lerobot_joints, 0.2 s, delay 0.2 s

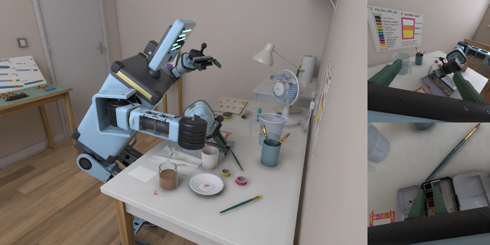R joints 126 27 -96 124 -130 92 119, 514 -76 30, 59 -3 -81, -29 -94 -18, 18. L joints 49 82 25 132 -51 45 -19, 418 236 342, 48 -86 -19, -88 -48 -6, 110. Torso joints 239. Base. Camera 495 -1093 573, -15 91 -39, 99 16 -1
{"right_j1.pos": 125.9, "right_j2.pos": 27.0, "right_j3.pos": -96.0, "right_j4.pos": 124.5, "right_j5.pos": -130.0, "right_j6.pos": 92.2, "right_j7.pos": 119.1, "right_grip.pos": 17, "left_j1.pos": 48.7, "left_j2.pos": 82.1, "left_j3.pos": 25.2, "left_j4.pos": 132.5, "left_j5.pos": -50.5, "left_j6.pos": 44.8, "left_j7.pos": -19.4, "left_grip.pos": 100, "t1.pos": 239.5, "forward.pos": 0.0, "left.pos": 0.0, "turn_left.pos": 0.0}

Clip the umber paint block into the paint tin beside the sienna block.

{"right_j1.pos": 126.7, "right_j2.pos": 23.6, "right_j3.pos": -96.8, "right_j4.pos": 121.3, "right_j5.pos": -126.9, "right_j6.pos": 95.7, "right_j7.pos": 116.7, "right_grip.pos": 15, "left_j1.pos": 48.7, "left_j2.pos": 82.1, "left_j3.pos": 25.2, "left_j4.pos": 132.5, "left_j5.pos": -50.5, "left_j6.pos": 44.8, "left_j7.pos": -19.4, "left_grip.pos": 100, "t1.pos": 239.5, "forward.pos": -0.2, "left.pos": -0.1, "turn_left.pos": 0.0}
